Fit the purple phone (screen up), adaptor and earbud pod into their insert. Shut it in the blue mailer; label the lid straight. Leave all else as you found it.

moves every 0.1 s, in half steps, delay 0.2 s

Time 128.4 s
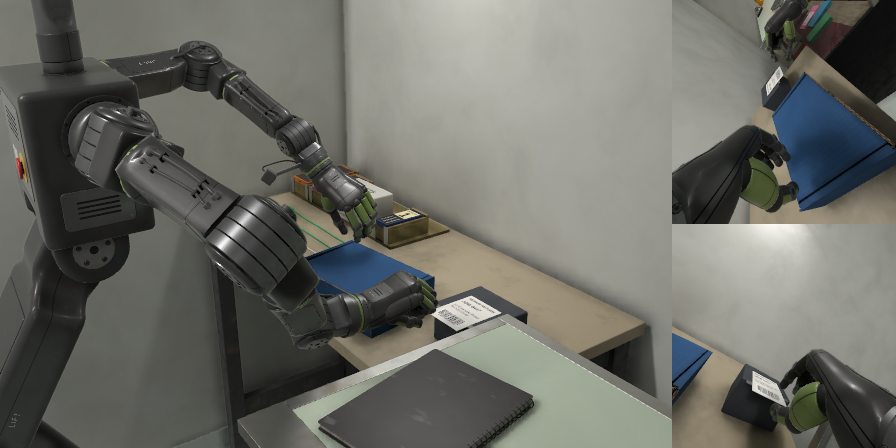C523 R536644512563567540563426526013t515527625i515566625m506543574r490540566l479539559e479577433 L508642591524595520432501574030t515476624i521431625m504430625r488430622l472428609e428565643

R506506507502498496500t500503499i500498499
R514516512505498493500t501508498i501494498m500500498r500500499l500500499
R522522515506500491500t500503500i500499500m499500500r500500501l500500501
R524520516506500491500t500505499i500496499m500500499r500500499l501500500
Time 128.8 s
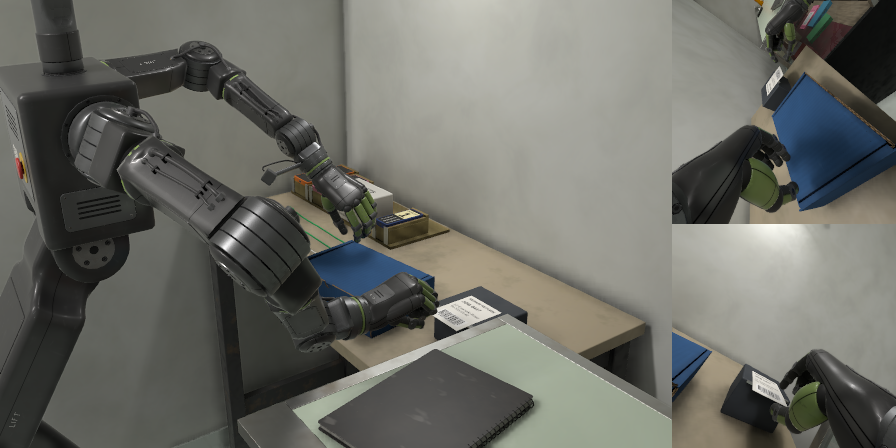C523 R537646512564565540561425525011t515528624i515565625m506543574r490540566l479539559e480578434 L508642591524595520432501574030t515476624i521431625m504430625r488430622l472428609e428565643

R520514515503500493500t500506499i500494499m500500497r500500497l501500497
R516506513502500496500t500509497i501491497r500500497l501500497
R515502511t501507498i501493498m500500497r500500497
R515502511t500495502i499505502m500500503r500500503l500500503
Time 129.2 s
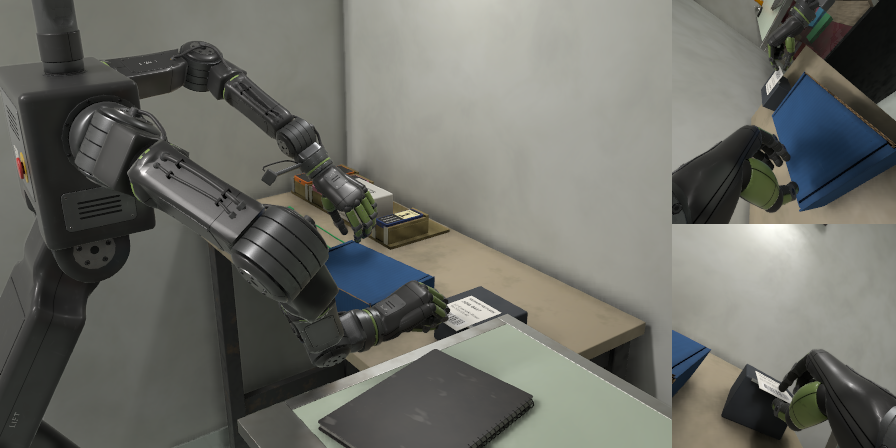C523 R543650516568560543557421522001t515536623i516559624m506544572r490540564l479539558e485584440 L508642591523595520432501574030t515476624i521431625m504430625r488430622l472428609e428565643

R510498508t500498501i499503502m500500503r500500502l500500502
R503498503t500503500i500499500m500500499r500501499l500500499
Rt500497501i500502501m500500502r500500501l500500501
Rt499501501i500499501
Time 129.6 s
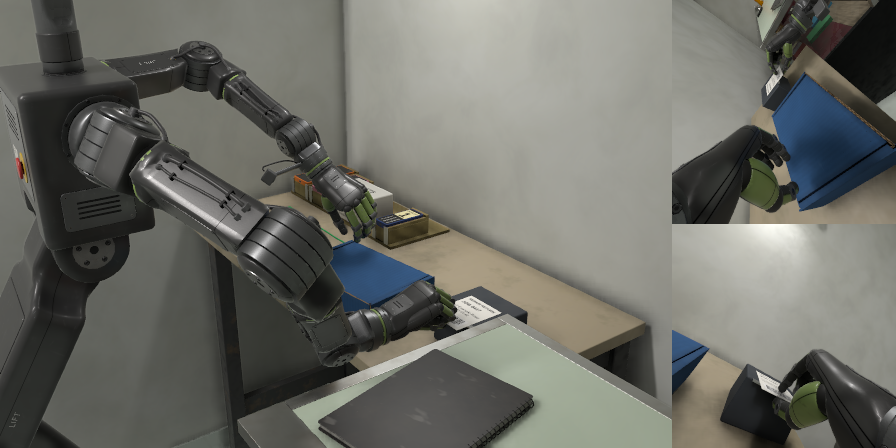C523 R546651517567560543557421522001t516536623i516559625m506543573r490540565l479539559e486585442 L508642591523595520432501574030t515476624i521431625m504430625r488430622l472428609e428565643

hold
Rt500503501i500497501
Rt500504500i500496500
Rt500504500i500495500
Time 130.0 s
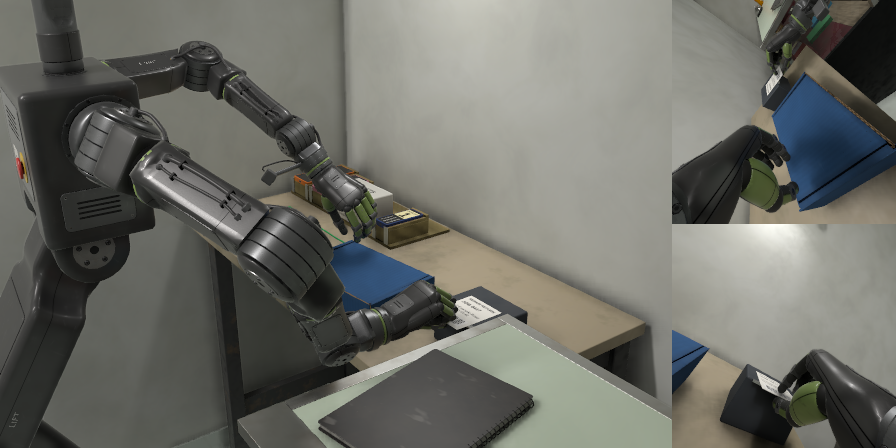C523 R546650517567560543557421522000t515537624i516558625m506543575r490540566l479539560e486585442 L508642591524595520432501574030t515476624i521431625m504430625r488430622l472428609e428565643

Ri500499500
Rt500504499i501494498m500500499
Rt501508497i502490496m500500497r500501498l500500498
Rt501510496i502486495r500500497l501500497
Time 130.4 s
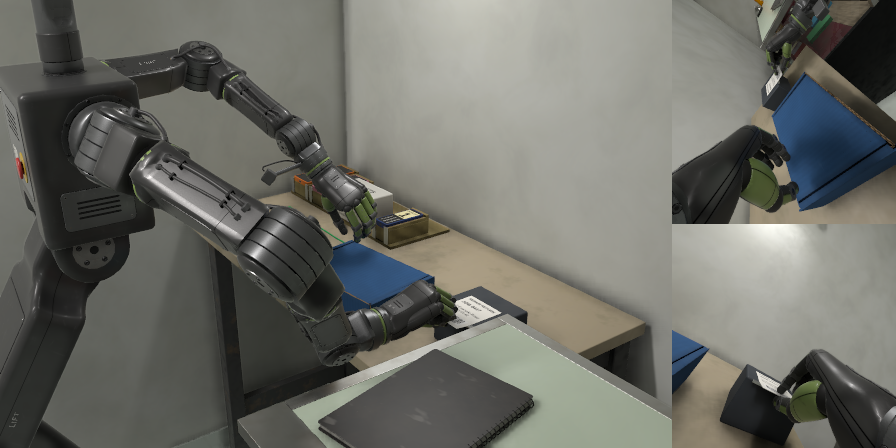C523 R546650517568560543557421522000t515539625i516557626m506543575r490540566l479539560e486585442 L508642591524595520432501574030t515476624i521431625m504430625r488430622l472428609e428565643

Ri502487495m500500497
Rm500500497r500500497l501501497
Ri502488496m500500497r500500497
Rm500500497l500500498
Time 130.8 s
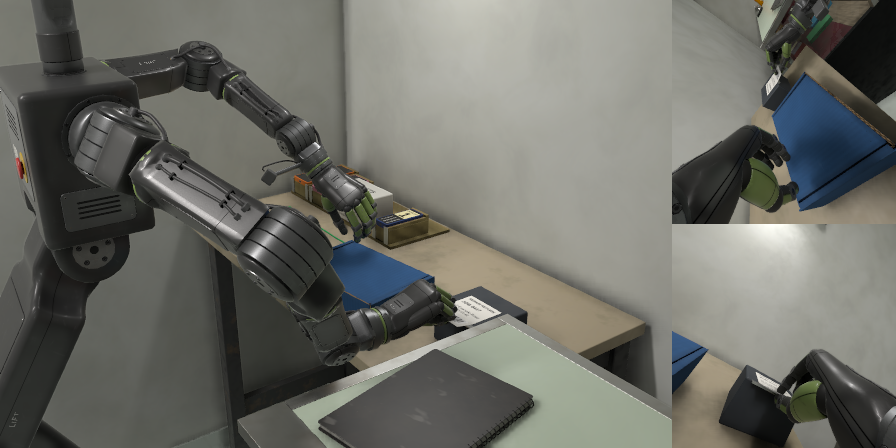C523 R546650517568560543556420522000t515542623i516555626m506543572r490540563l479539557e486585442 L508642591524595520432501574030t515476624i521431625m504430625r488430622l472428609e428565643

Rm500500497r500500497l500500498
R496500500
R494492500m500500497r500501497l500501498
R492480499e499484493
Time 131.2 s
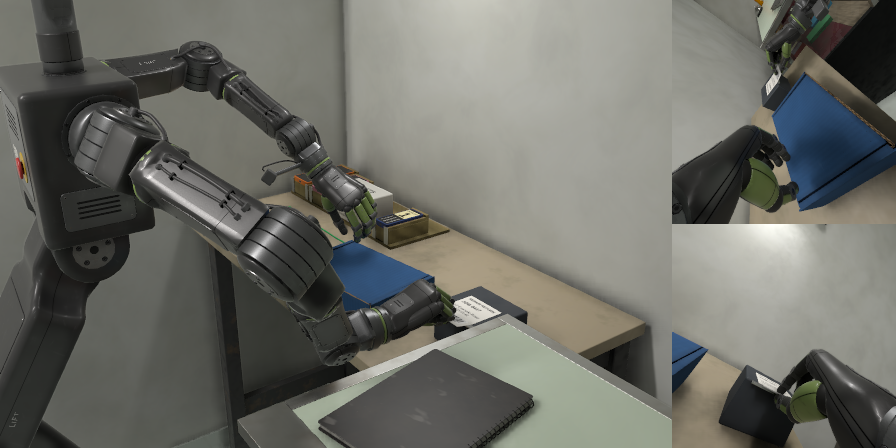C523 R546650517568560543556420522000t515542623i516555626m507544568r490540560l479540554e486585442 L508642591523595520432501574030t515476624i521431625m504430625r488430622l472428609e428565643

R490474498i502488495m500500497r500501498l500501498
R489468495
R493464497
R496458498i501492496m500501499r499501499l500501499
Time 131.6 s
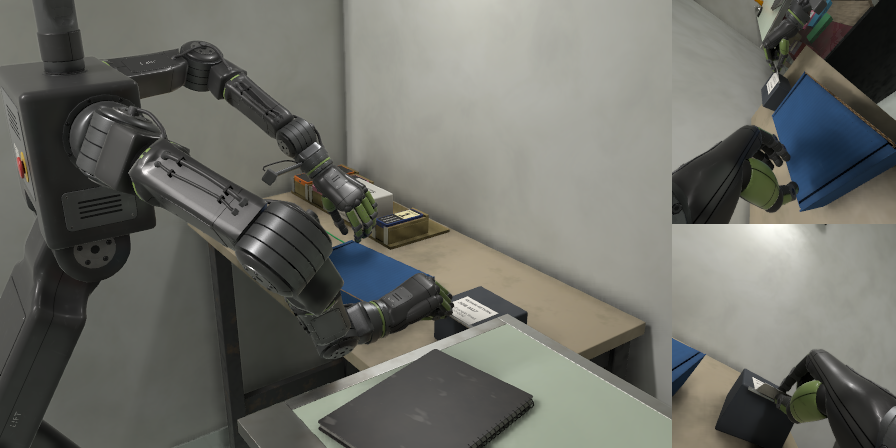C523 R545646517567560542557421522000t515542623i517552625m507544565r490541557l478541552e486583441 L508642591523595520432501574030t515476624i521431625m504430625r488430622l472428609e428565643

R496452500
R496450498
R496454498
R496460500
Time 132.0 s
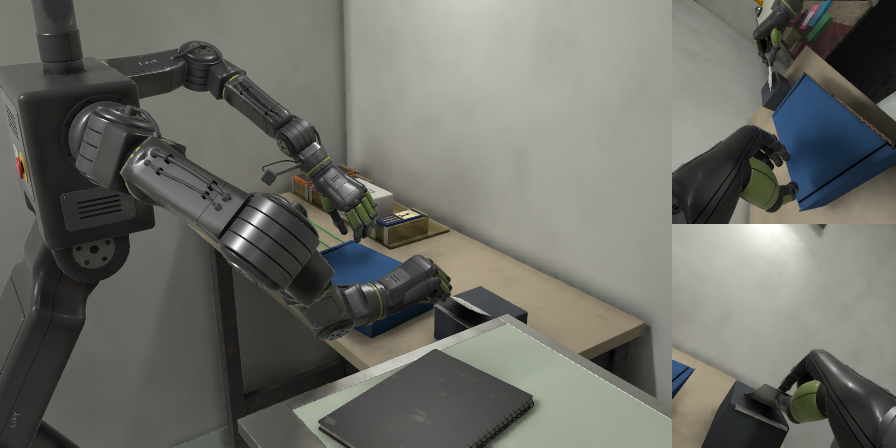C523 R544637516567560542557421522000t515542623i517553624m507545563r490542556l478542551e483578436 L508642591523595520432501574030t515476624i521431625m504430625r488430622l472428609e428565643

R496476500
hold
R497496501
hold
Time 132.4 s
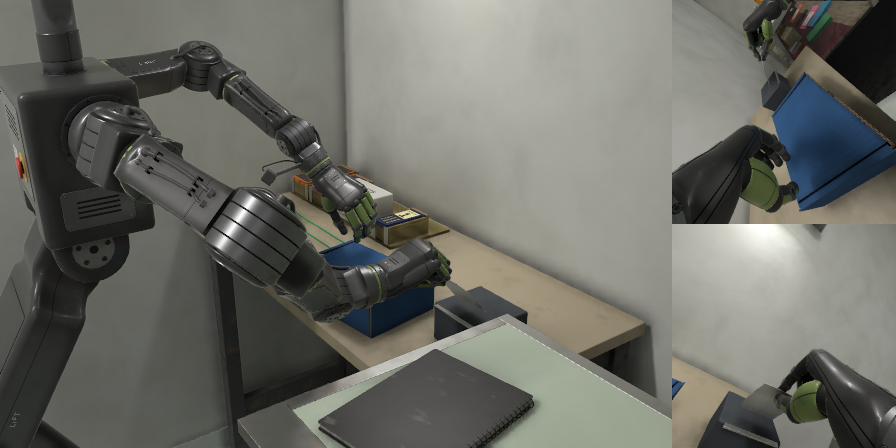C523 R544631516567560542557421522000t515542623i517553624m507545563r490542556l478542551e479575433 L508642591524595520432501574030t515476624i521431625m504430625r488430622l472428609e428565643

R497496503
R486492514
R475486529
R461484549498498499500t502507497i501491497r500501500
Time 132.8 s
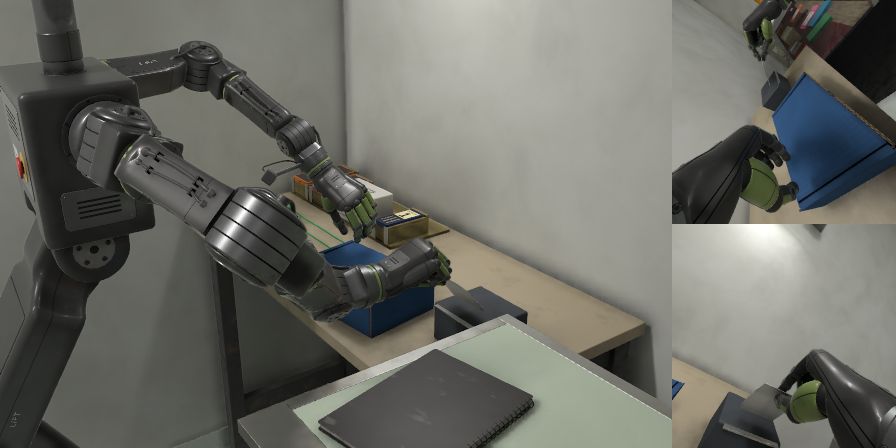C523 R544631517567560542557421522000t515542623i517553624m507545563r490542556l478542551e479575433 L508642591523595520432501574030t515476624i521431625m504430625r488430622l472428609e428565643

R449484568499496497500e528514531
R442488578500496496500e539520546
R439496581500496496500e544528557
R434506581502494494500
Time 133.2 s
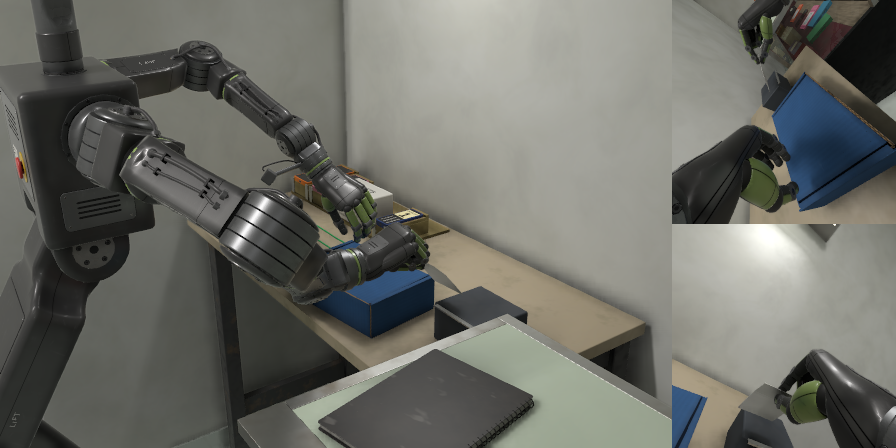C523 R535628528567560543556420524000t515542623i517553625m507545563r490543556l478542551e483577436 L508642591524595520432501574030t515476624i521431625m504430625r488430622l472428609e428565643

R433514579506492491500
R436518578509490489500
R439520576512488487500e524556579
R442518578513488488500e519554581
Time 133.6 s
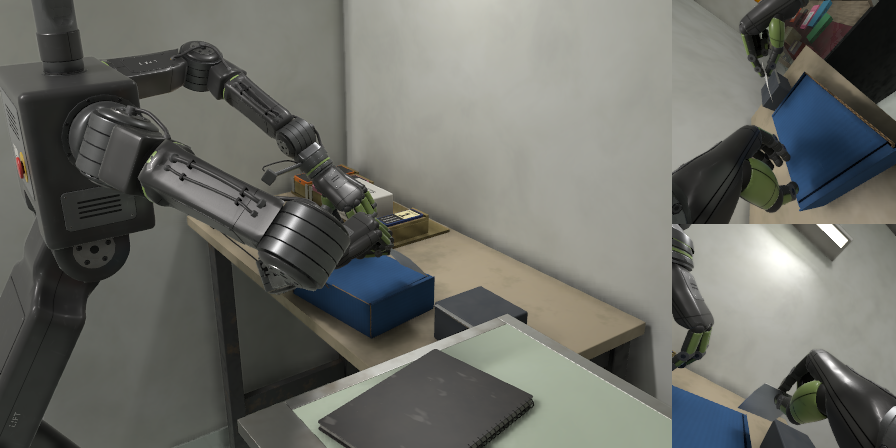C523 R521630546568555548550417524000t515542623i517552625m507545563r490543556l478542551e491586450 L508642591523595520432501574030t515476624i521431625m504430625r488430622l472428609e428565643

R450514575510490491500e512548576
R461510560507494494500
R473504541
R484502519501498498500
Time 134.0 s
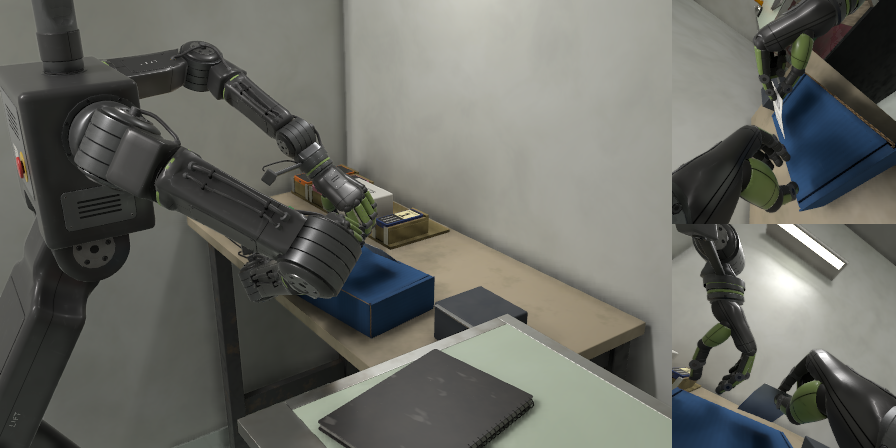C523 R510634562568546558542412521000t515542623i517552625m507545563r490543556l478542551e495597466 L508642591523595520432501574030t515476624i521431625m504430625r488430622l472428609e428565643

hold
R498498499
hold
hold
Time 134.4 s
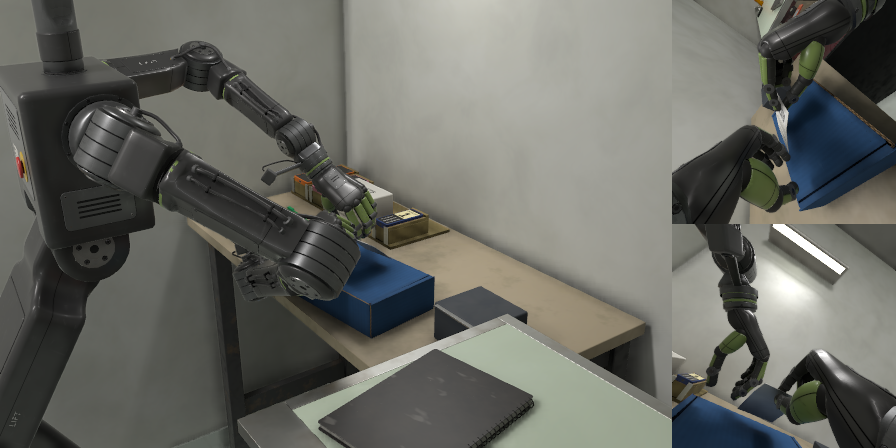C523 R507634566568544559541411520000t515542623i517552625m507545563r490543556l478542551e495601472 L508642591524595520432501574030t515476624i521431625m504430625r488430622l472428609e428565643

Rt503508498i501492497
R496504498 L502500494
R493514497501500498500 L513502484
R489524495 L521504476
R490528494501500498500 L523506470
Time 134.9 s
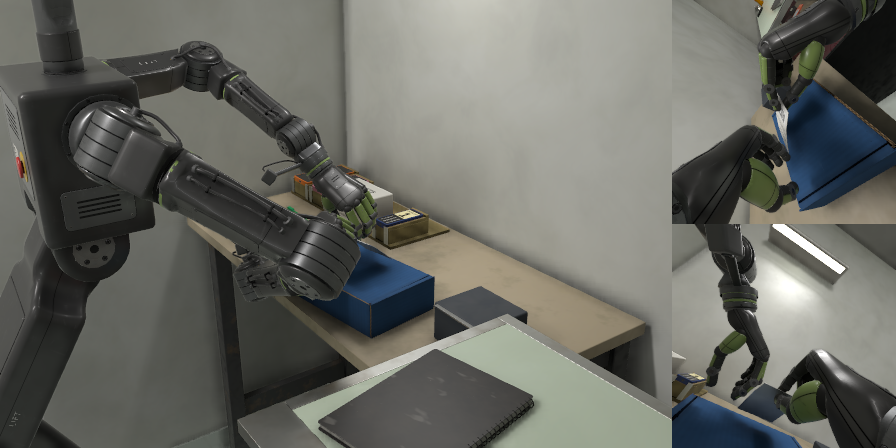C523 R507635566568544559541411520000t515542623i517553625m507545563r490543556l478542551e495601471 L508642591524595520432501574030t515476624i521431625m504430625r488430622l472428609e428565643

R490526494503498497500 L523506470
R489522495e496512509 L525506471
R491520496501500498500 L525506471
R493518497 L523506470
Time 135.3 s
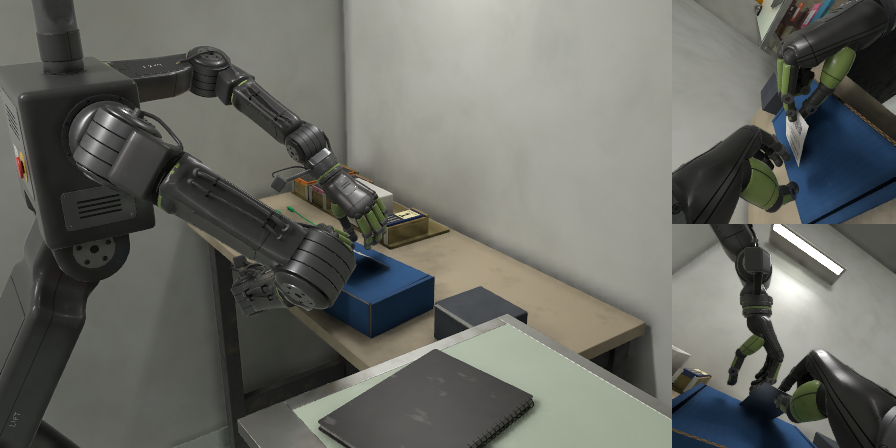C523 R506640565568543559539410519000t515542623i517553625m507545563r490543556l478542551e493605472 L513644586523595520432501574030t515476624i521431625m504430625r488430622l472428609e433568637

R494514498501500498500 L522506472
L521506474
L516504481
L506500491
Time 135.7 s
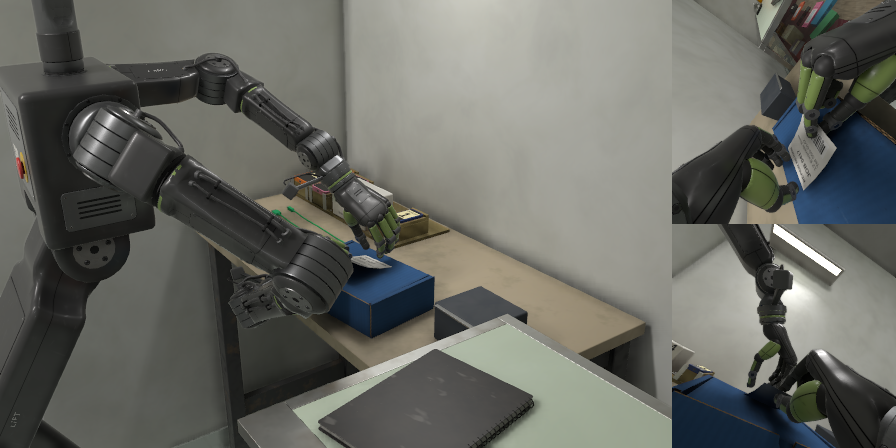C523 R504645564569541560538409518000t515542623i517553625m507545563r490543556l478542551e492607473 L519646579523595520432501574030t515476624i521431625m504430625r488430622l472428609e438570630

hold
hold
hold
hold
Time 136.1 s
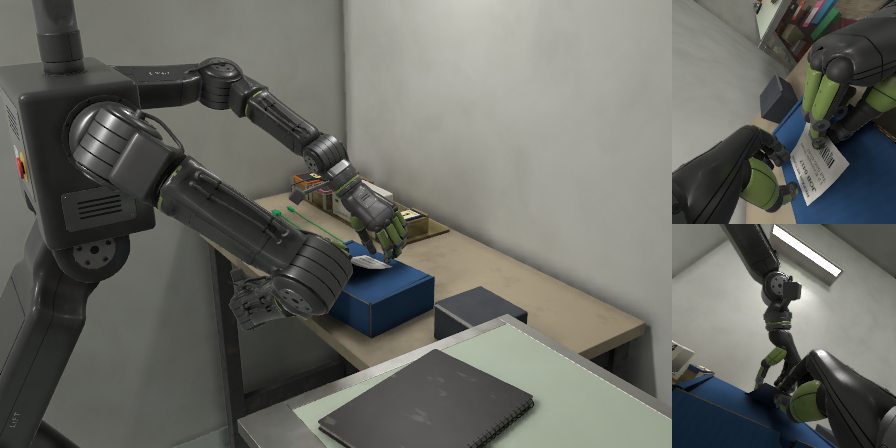C523 R505645564569541560538409518000t515542623i517553625m507545563r490543556l478542551e492607474 L522647576523595520432501574030t515476624i521431625m504430625r488430622l472428609e440572627

hold
L494500498
L491502496
L486502497e500494500
L486502497
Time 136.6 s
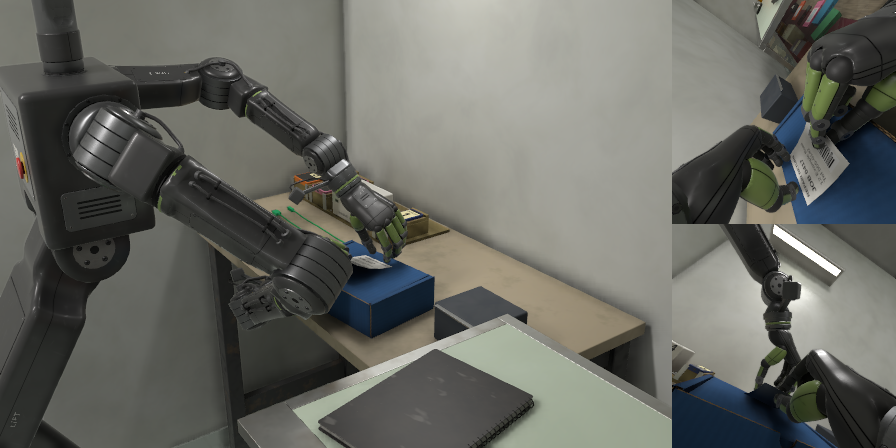C523 R505645564569541560538409518000t515542623i517553625m507545563r490543556l478542551e492607474 L522647576523595520432501574030t515476624i521431625m504430625r488430622l472428609e440572628

R496498500 L488502497
L488506497
L492506499
L494508498
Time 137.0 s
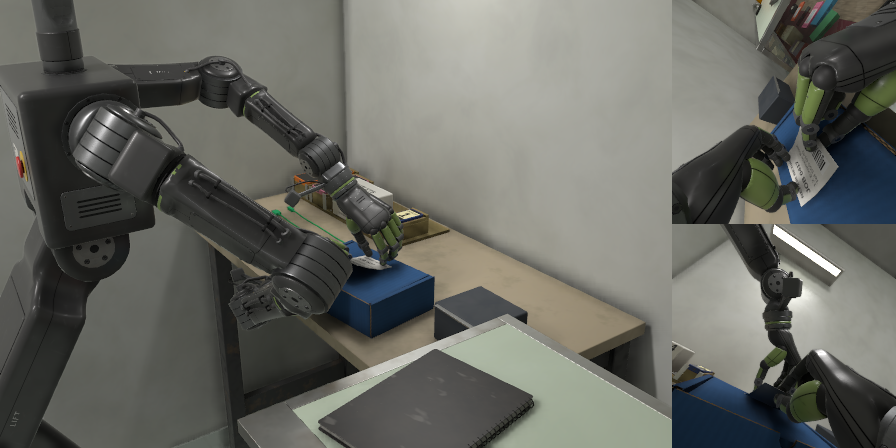C523 R504645564569541560538409518000t515542623i517553625m507545563r490543556l478542551e492607474 L520648575523595520432501574030t515476624i521431625m504430625r488430622l472428609e440571628

L496510500
L497498501
hold
L497498501
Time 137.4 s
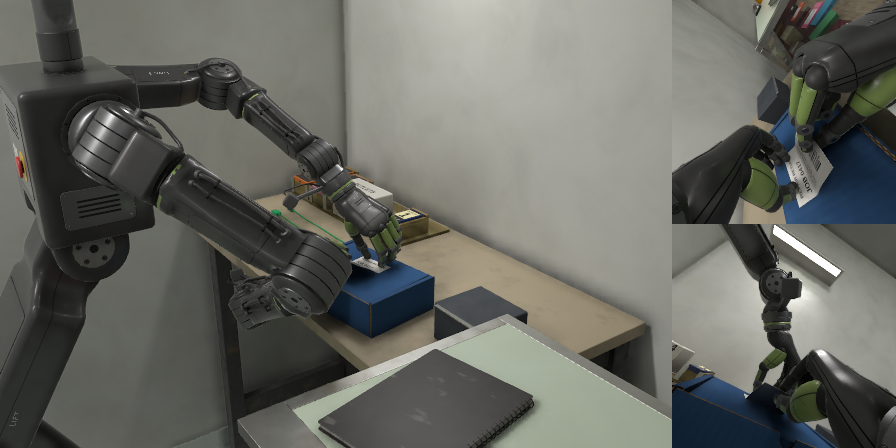C523 R504645564569541560538409518000t515542623i517553625m507545563r490543556l478542551e492607474 L519649574524595520432502574029t515476624i520432625m504430625r488430622l472428609e440572628

hold
L496498500
hold
hold
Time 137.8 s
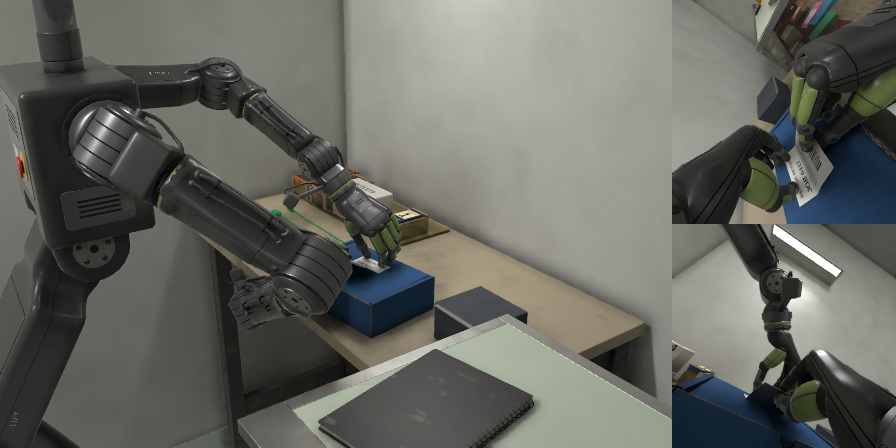C523 R504645564569541560538409518000t516542623i517553625m507545563r490543556l478542551e492607474 L519649575523595520432501574030t515476624i521431625m504430625r488430622l472428609e440572628

L496500500
Li501499501
L496502500
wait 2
Rt502506498i501494498 L496504500
Rt500502499i500498499
Rt500499500i500501500 Li501499500
Rt500496500i500503500
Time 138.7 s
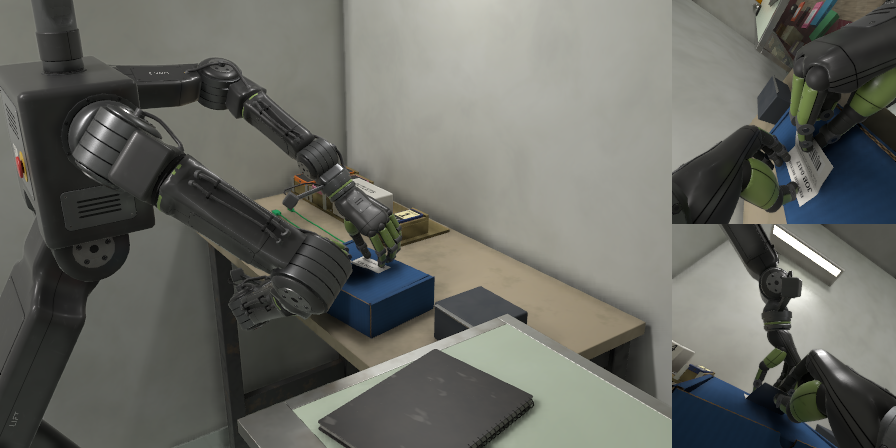C523 R504645564569541560538409518000t516542623i516553625m507545563r490543556l478542551e492607474 L519649575524595520432502574030t515476624i521431626m504430625r488430622l472428609e440572628

Rt500494500i499506500m500500501
Rt500491500i499507500m500499505r500498504l500500503
Rt500491501m500499504r500499504l501498505 L496504500
Rt500492501m500499507r500498507l501497506 Li500498500
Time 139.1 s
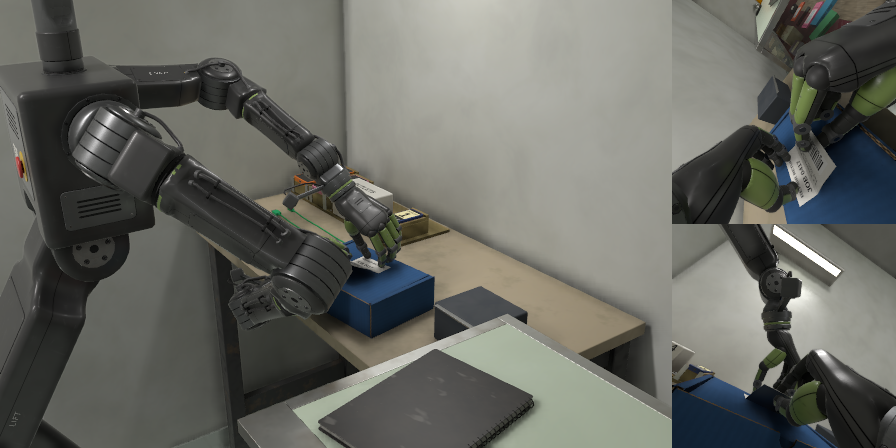C523 R504645564569541560538409518000t515538623i516557625m507545564r490543556l478542551e492607474 L519649575524595520432502574030t515476624i521431625m504430625r488430622l472428609e440572628

Rt500494501i500502501l500499503
Rm499500505r500499505l500500502
Rr500500502l500500502
Rt501500501m500500502r500500502
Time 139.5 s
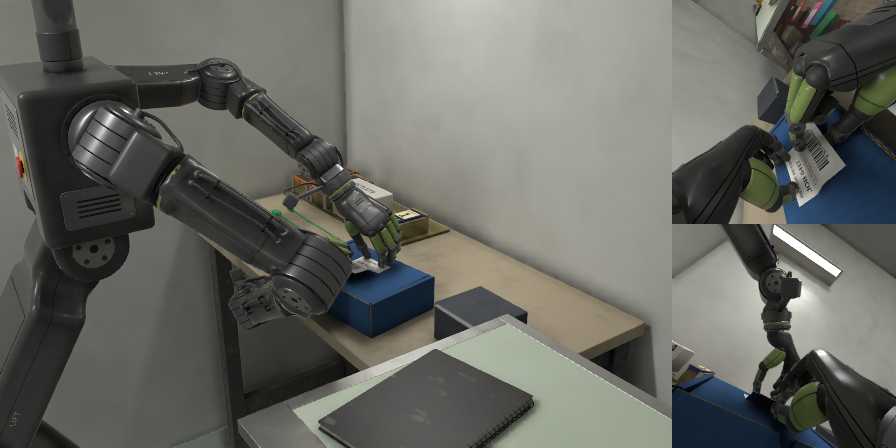C523 R504645564569541560538409518009t515529624i516562625m507543571r490540563l478540557e492607474 L519649575524595520432502574030t515476624i521431625m504430625r488430622l472428609e440572628

Rt501501500m500500502
Rt501502500l501500501
R496498498t501502500
R494498498t501502500
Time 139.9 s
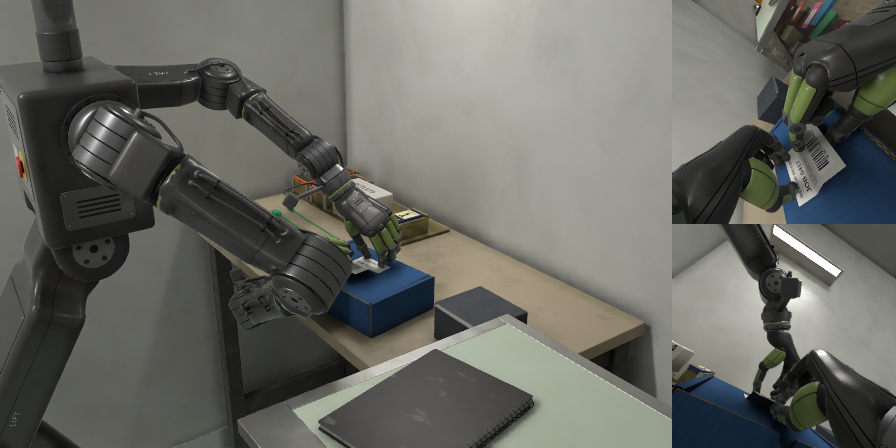C523 R504645564569541560538409518009t515529625i516562626m506543574r490540566l478540558e492607474 L519649575524595520432502574030t515476624i521431625m504430625r488430622l472428609e440572628

R494498498l500499501
R494498498t500502500
R494498498
R494498498
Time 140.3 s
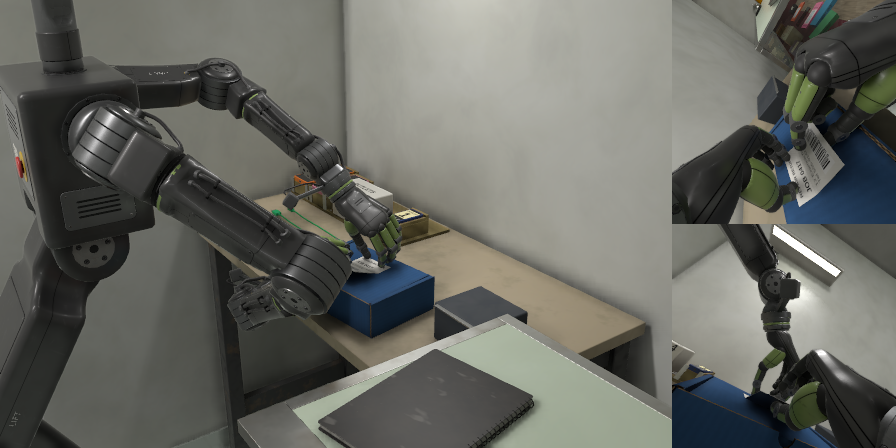C523 R504645563569541560538409518008t515530625i516562626m506543574r490540566l479539559e492607473 L519649575524595520432502574030t515476624i521431625m504430625r488430622l472428609e440572628

R493498497t500502499
R493498497
R491496496t500503499
R491496496 Li501498501
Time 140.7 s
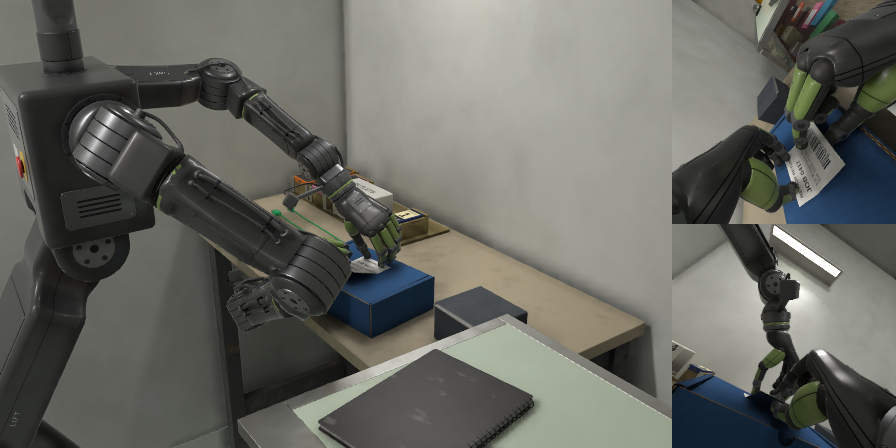C523 R503645563569541560538409518007t515531625i516562626m506543574r490540566l479539560e492608473 L519649575524595519432502574030t515476624i521431625m504430625r488430622l472428609e440572628

R489496495
R488496493
R486498492 Li500497501
R486498492
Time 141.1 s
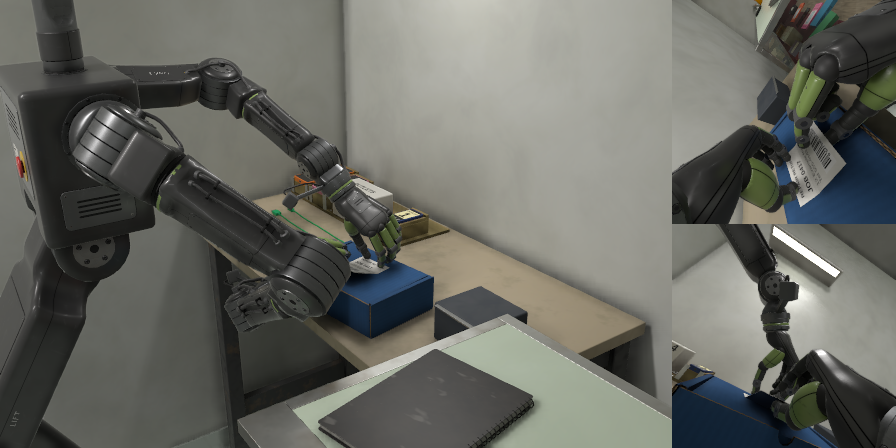C523 R503645562569541560538409518007t515531625i516562626m506543574r490540566l479539560e492608473 L519649574524595519433502574029t515476624i522432625m504430625r488430622l472428609e440572628

R486496492t500501500 Li499497501
R488496493t500499500
R490498494
Li500497501
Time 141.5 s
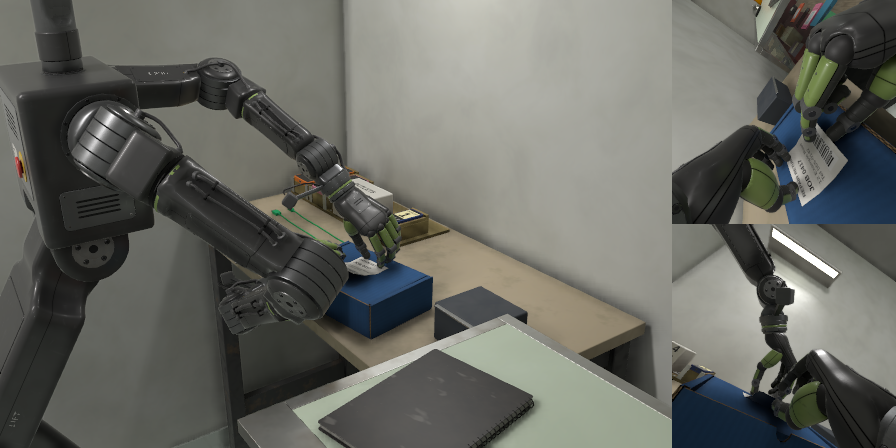C523 R500645560569541560538409518005t515533624i516562626m506543574r490540566l479539560e491608471 L519649574524595519433502574030t515476624i521431626m504430625r488430622l472428609e440572628

hold
hold
R496498498 L498502504i500497500
R494498498
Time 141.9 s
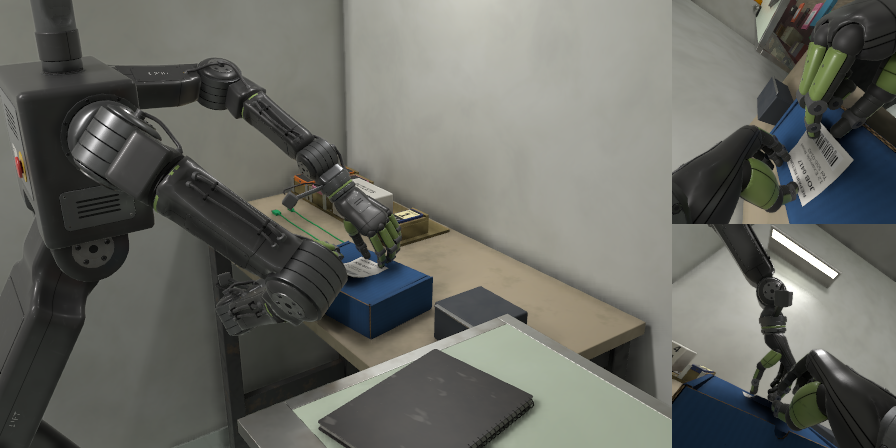C523 R499645559569541560538409518006t515532624i516562626m506543574r490540566l479539560e491608471 L519649574524595519433502574030t515476624i521431626m504430625r488430622l472428609e440572628

R493498497
R493498497 L497502501
R491498494
R490498494
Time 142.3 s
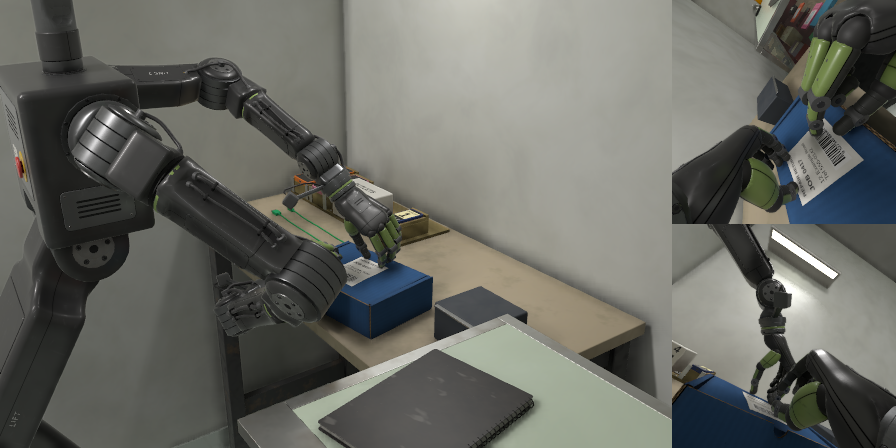C523 R499645559569541560538409518006t515532624i516562626m506543574r490540566l479539560e490608470 L519649574524595519433502574030t515476624i521430625m504430625r488430622l472428609e440572628

R482498486497500503500
R473498480496500505500e485506472 Li500499500
R464498472493500508500 L497504501
R459504468491500511500 Li501499500
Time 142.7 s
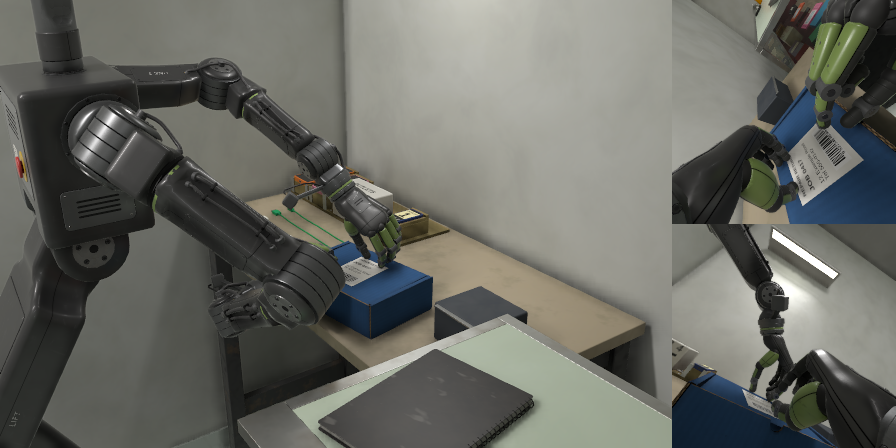C523 R496645556568543559539410520006t515532624i516562626m506543574r490540566l479539560e490609469 L519649574524595519432502574030t515476624i521430625m504430625r488430622l472428609e440572628

R465520475488500513500 L497502503
R474536483488500514500
R484546491488500514500
R493548497488500514500e500506506 L497504501
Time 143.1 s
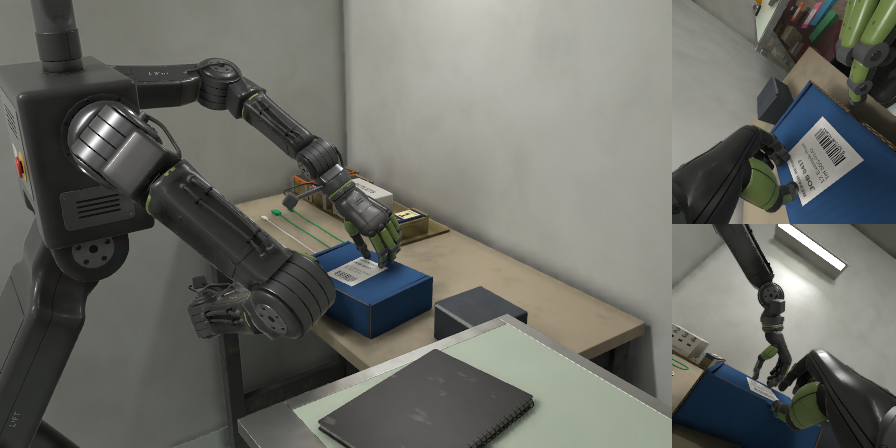C523 R488648550564553556547416526006t515532624i516562626m506543574r490540566l479539560e487610463 L519649575524595520432502574030t515476624i521430625m504430625r488430622l472428609e440572628

R499542502489500511500e503504510 Li500500501
R504530506493500508500e503502510
R507516509496500505500
R510502513
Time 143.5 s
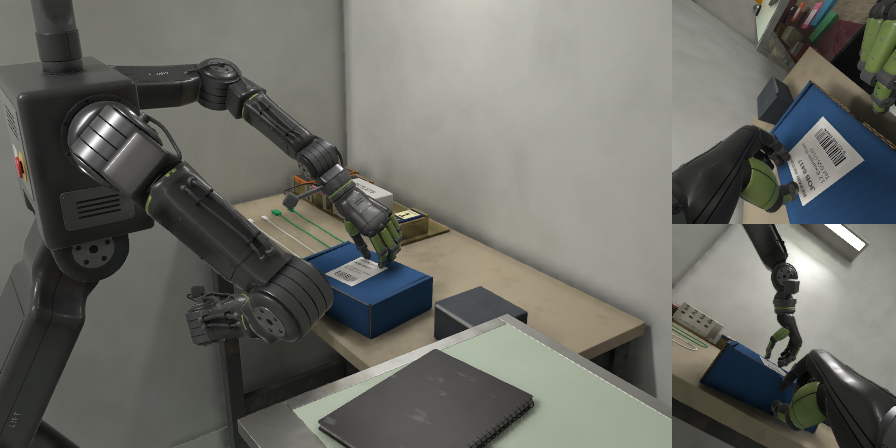C523 R487659550559563551554423533006t515532624i516562626m506543574r490540566l479539560e486611463 L519649574524595519432502574030t515476624i521430625m504430625r488430622l472428609e440572628

R507498509
Li500499500
hold
L497504503
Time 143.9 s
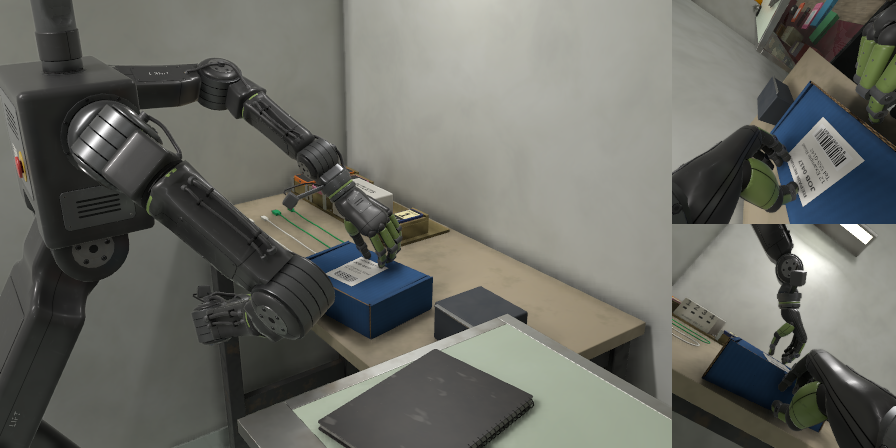C523 R489660551558564550556424534006t515532624i516562626m506543574r490540566l479539560e486611465 L519649574524595519432502574030t515476624i521431625m504430625r488430622l472428609e440572628

L495502502
L490504498498500499500
L483504493495500496500
L477502486
L476502484498500499500
L479502483
